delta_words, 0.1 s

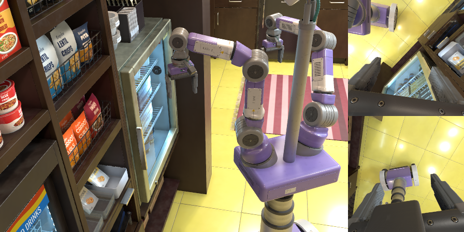R 462 881 1829, 0 100 0, 96 0 28, 94. L -14 739 1305, 0 100 0, -96 0 -28, 94. Camera 1437, -3 55 84, 100 6 0

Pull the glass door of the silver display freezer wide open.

R down 9 L down 9
